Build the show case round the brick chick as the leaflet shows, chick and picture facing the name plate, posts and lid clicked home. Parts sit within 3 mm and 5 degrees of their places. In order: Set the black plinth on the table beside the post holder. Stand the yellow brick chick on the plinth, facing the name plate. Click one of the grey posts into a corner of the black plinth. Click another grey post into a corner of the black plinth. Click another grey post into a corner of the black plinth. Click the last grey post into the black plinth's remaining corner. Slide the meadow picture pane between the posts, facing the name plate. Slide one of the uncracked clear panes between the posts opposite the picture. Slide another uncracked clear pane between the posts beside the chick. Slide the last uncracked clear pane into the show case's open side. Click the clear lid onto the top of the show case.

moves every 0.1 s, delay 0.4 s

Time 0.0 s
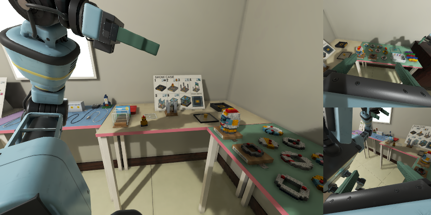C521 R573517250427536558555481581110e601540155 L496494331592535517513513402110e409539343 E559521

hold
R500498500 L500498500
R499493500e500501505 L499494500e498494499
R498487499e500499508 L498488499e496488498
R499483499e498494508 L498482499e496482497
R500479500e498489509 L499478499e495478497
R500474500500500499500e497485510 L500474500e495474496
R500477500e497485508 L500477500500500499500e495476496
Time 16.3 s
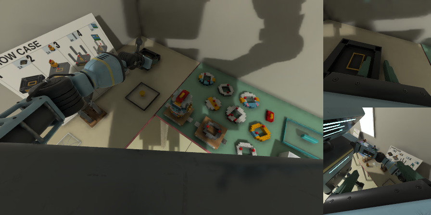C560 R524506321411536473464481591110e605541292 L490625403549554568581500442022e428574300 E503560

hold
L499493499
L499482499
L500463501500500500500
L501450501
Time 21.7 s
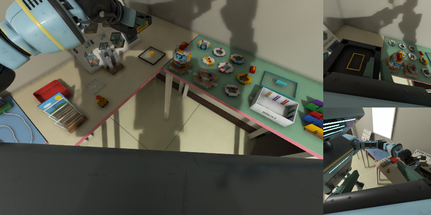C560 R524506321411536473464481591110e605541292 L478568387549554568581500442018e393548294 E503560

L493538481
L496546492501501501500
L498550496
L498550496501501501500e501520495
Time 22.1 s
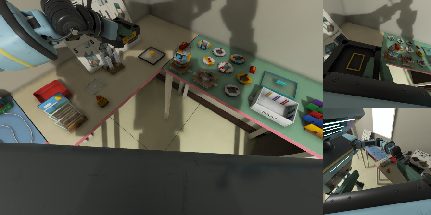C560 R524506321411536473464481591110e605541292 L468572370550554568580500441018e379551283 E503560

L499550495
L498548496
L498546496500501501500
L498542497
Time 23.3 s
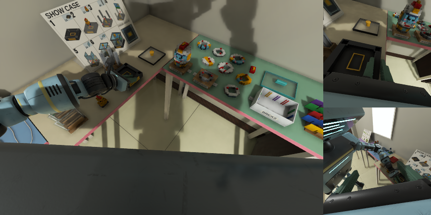C560 R524506321411536473464481591110e605541292 L466623364552554566579499438018e382574277 E503560

hold
L499504500499500500522
hold
hold
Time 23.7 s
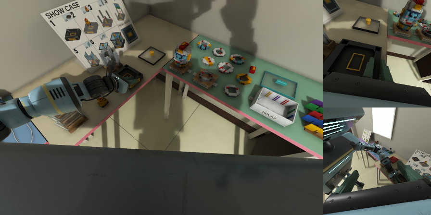C560 R524506321411536473464481591110e605541292 L466625365552554566579500438018e383575277 E503560

L500504499
hold
hold
R489511501499503499460 L499495499
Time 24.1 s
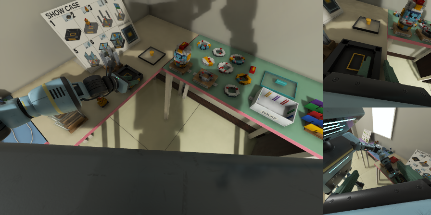C560 R524506321411536473464481591110e605541292 L466625365552554566579500438040e383575277 E503560

R478523503499506499460 L496486500499500500540
R470533504498508499460 L485476503
R466537504498509498460 L474472506
R464539504498510498472 L465472508e481465496
R463540504498510498500 L460473509e482464494
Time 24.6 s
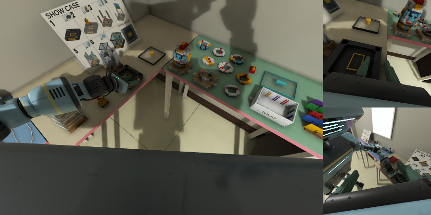C560 R521509321410537475467482593102e605544292 L465623365552554566579500438040e381573277 E503560

R465539504498510498500 L459477510e484467492
R466537504498510498500 L460480510e487472492
R468536504497509498500 L459485509500499500500e489484490
R469534504498509498500 L459489510e491496488
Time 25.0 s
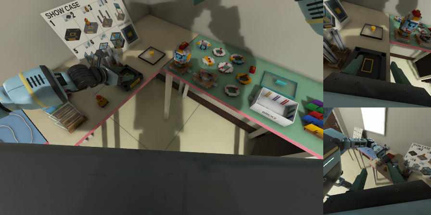C560 R506526323409538487480485597052e604552291 L453612367552554566579500438080e374559274 E503560

R467536504498509498500 L457494510
R466538505498510498500 L454499510
R465539505498510498500 L455502510
R465539504498511498500 L459504509
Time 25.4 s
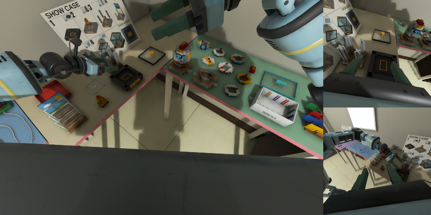C560 R491542324409541498493489599052e600557293 L435604371551554566579500439080e369552270 E503560

R465540504498511498500 L468504508
R465540504498510498500 L477503506
R465541505497510498500 L487502503
R464540505498511498500 L495501501
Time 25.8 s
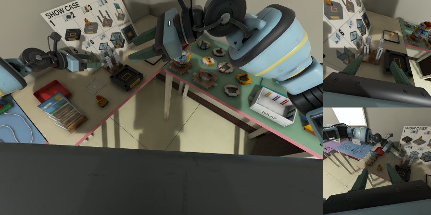C560 R476559326411544510507492599052e592562295 L416604376552554566579499438080e367556266 E503560

R464541504498511498500 L499500500
R465540504498510498500
R466540505498510498500 L500500500
R466541504498511497500
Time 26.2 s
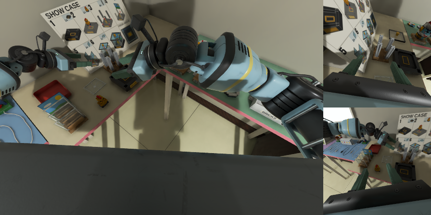C560 R460576327414547522522496597052e578570296 L407605378552554566579500438080e368558266 E503560

R466540504498511497500
R466540504498510498500e457516486
R471535504498509498500
R478528503498508498500
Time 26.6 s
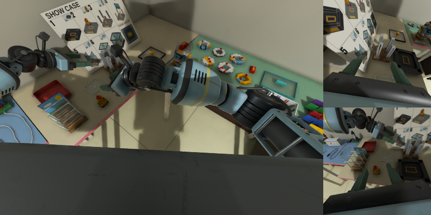C560 R444594329420550533537498593052e560581292 L407605378552554566579500438080e368558267 E503560

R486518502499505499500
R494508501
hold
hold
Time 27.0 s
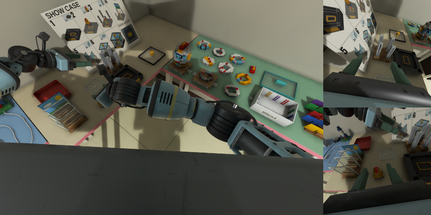C560 R430609330427554542549500587052e544586286 L407605378552554566579500438080e368558267 E503560

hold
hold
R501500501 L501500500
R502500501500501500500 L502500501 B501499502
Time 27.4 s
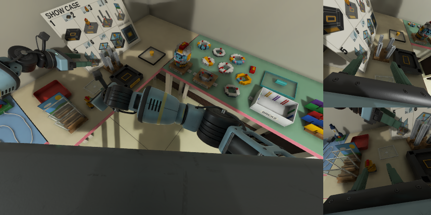C560 R427612330428554544552500585052e541587285 L407605378552554566579500438080e368558267 E503560

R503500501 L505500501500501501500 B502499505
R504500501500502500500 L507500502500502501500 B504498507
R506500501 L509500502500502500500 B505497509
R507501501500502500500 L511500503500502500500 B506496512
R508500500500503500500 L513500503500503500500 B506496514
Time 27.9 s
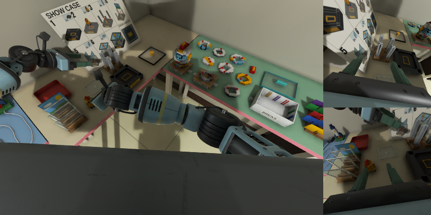C560 R428612330429554544553500585052e542587285 L408605378552554566578500438080e368558267 E503560

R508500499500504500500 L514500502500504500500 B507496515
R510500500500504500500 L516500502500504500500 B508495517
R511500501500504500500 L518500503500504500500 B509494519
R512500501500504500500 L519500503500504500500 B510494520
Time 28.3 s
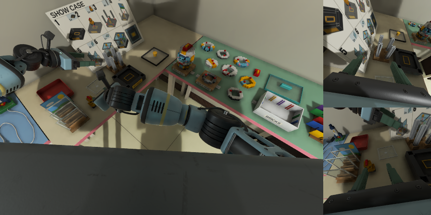C560 R431612330430554547556500583052e544589284 L413605379554555564576500435080e370558269 E503560

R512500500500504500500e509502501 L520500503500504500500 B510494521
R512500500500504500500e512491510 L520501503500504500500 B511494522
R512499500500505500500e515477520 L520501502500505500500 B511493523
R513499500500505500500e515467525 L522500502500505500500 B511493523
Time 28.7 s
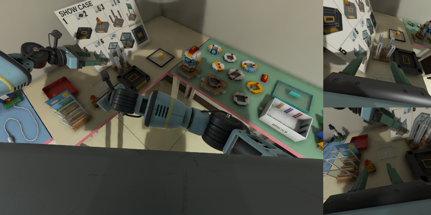C560 R436612331433554551561500579052e547592283 L420605380558554560572500430080e372560272 E503560

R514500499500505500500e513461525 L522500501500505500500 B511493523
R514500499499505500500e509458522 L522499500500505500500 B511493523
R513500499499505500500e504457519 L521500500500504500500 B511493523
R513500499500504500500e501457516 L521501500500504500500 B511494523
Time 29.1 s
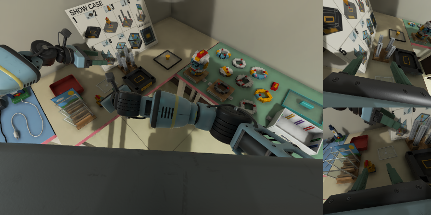C560 R441612330437554556566500575052e553583290 L429605381562555556567500426080e376560276 E503560

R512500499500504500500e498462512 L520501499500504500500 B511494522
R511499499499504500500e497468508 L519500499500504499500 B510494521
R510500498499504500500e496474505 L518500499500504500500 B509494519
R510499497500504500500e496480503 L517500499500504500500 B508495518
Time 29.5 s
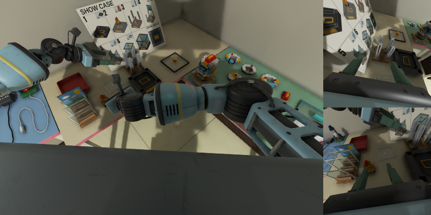C560 R447612330441554560571500570052e555565298 L439605381566555552562500421080e379561280 E503560

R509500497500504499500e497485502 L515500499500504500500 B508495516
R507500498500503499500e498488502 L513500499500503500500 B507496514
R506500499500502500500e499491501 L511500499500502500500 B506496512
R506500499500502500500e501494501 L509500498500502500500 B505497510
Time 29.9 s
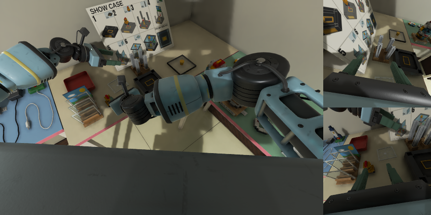C560 R452612329445554563575500566052e554554301 L447605381569554548557500418080e382562283 E503560

R505499499500502500500e499497500 L507499499500502500500 B504498508
R503501499e500498500 L505500499 B503498506
L502499500 B501499504
R501500499
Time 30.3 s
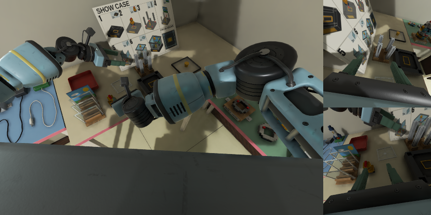C560 R455612328447554566578500563052e554549302 L452605380571554545553500415080e384562284 E503560

hold
L500500500
hold
hold
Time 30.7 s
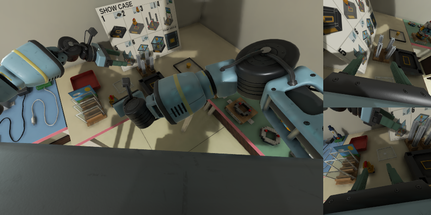C560 R456613328448554566578500562052e554549302 L453605380571554544552500415080e385563285 E503560

hold
R494495501
R486491504499500499500
R473493507498501498500
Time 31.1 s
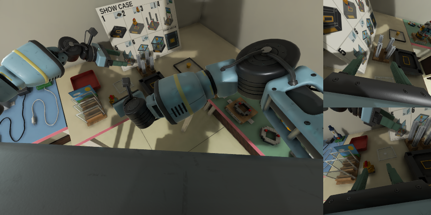C560 R456612328448554566578500562052e554549302 L454605380571554544553500415080e385563285 E503560

R465499509497501498500e466498494
R470512507e468506492
R480524505498500499500
R491527502
R498524501
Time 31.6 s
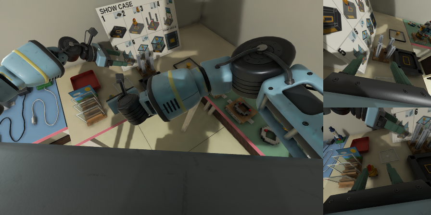C560 R447610330450557565579500561052e544547300 L453605380571554544553500415080e385563285 E503560

R500518500
R500513499
hold
R500502500
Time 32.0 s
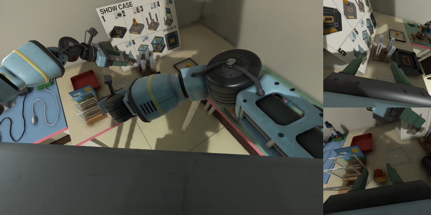C560 R440620332451559564579500561052e537555297 L454605380571554544552500415080e385563285 E503560

hold
R500500500500500500460
R500500500500500500460
R500500500500500500460
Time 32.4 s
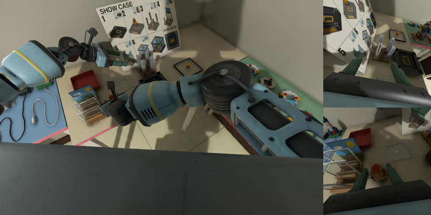C560 R440624332450559564579500561052e537558296 L454605380571554544553500415080e385563285 E503560

R500500500500500500490
R500500500500500500490
R500500500500500500490
hold
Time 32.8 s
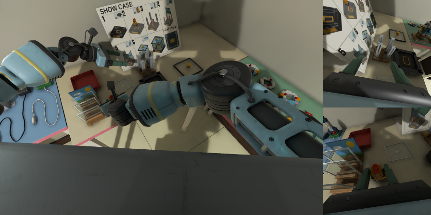C560 R440624332450559564579500561039e537558296 L454605380571554544553500415080e385563285 E503560

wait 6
R500500500500500500514
hold
hold
hold
R500496500
R500488500e500489503
R501481499e501484504
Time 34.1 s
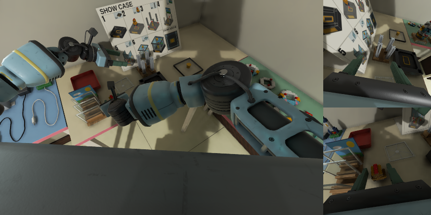C560 R440624332450559564579500561053e537558296 L454605380571554544553500415080e385563285 E503560

R502478497e504483504
R503480496
R504486496
R503492497
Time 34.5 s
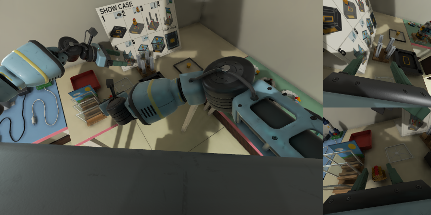C560 R440619332450559564579500561053e538553297 L454605380571554544553500415080e385563285 E503560

hold
R500499499
hold
R500500500
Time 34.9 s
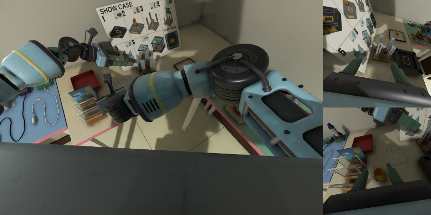C560 R442613330450559564579500561053e540549299 L454605380571554544553500415080e385563285 E503560

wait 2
R498508503
R496515505
R496519504
R497520502
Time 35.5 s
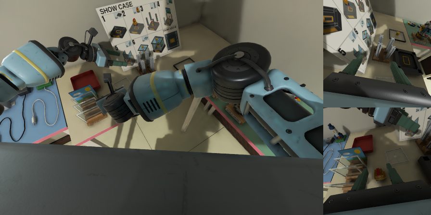C560 R442613330450559564579500561053e540549299 L454605380571554544553500415080e385563285 E503560

R499517501e495510497
R500512500e496505498
R500506500
R500503500
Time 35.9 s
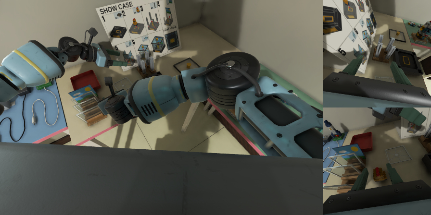C560 R440620332450559564579500561053e538555297 L454605380571554544553500415080e385563285 E503560

hold
R500500500500500500460
R500500500500500500460
R500500500500500500460
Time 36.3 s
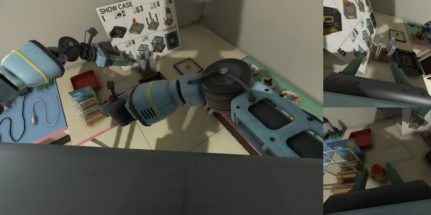C560 R440624332450559564579500561053e537557297 L453605380571554544553500415080e385563285 E503560

R500500500500500500490
R500500500500500500490
R500500500500500500490
R500500500500500500490
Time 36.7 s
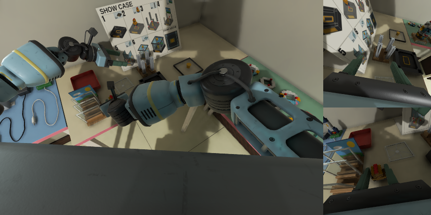C560 R440624332450559564579500561032e537557297 L453605380571554544553500415080e385563285 E503560

R500500500500500500490
R500500500500500500490
hold
hold
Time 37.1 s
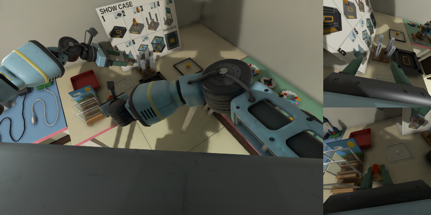C560 R440624332450559564579500561023e537557297 L454605380571554544553500415080e385563285 E503560

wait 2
R503491501
R507482504
R518476511500501500500
R529475517500502500500e527477510
R538479521500502500500e534477510
R543485524500502500500e538482508
R545492525500502500500e539489505
R545497526500502500500e539492502
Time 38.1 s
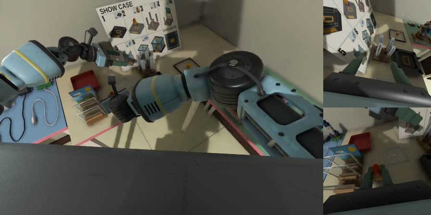C560 R446616335451559565580500560023e545549300 L454605380571554544552500415080e385563285 E503560

R545503525500502500500e535497501
R545505526500502500500e534499499
R541506523500502500500e529500498
R536506520
